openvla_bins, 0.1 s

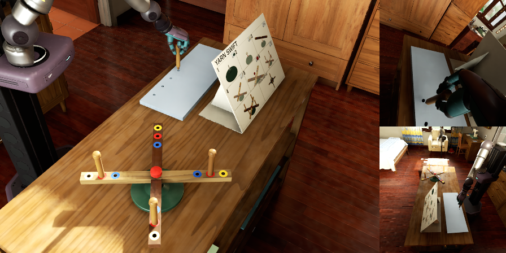R -49 -316 1557, -2 72 69, 93 -25 28, 10, tips 15 33 124, 24 58 125, 6 58 125, -10 40 61, -21 40 55. Camera 979, 2 -72 -69

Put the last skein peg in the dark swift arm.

126 136 111 128 135 134 0 128 128 128 128 128 128 128 128 128 128 128 127 128 128 128
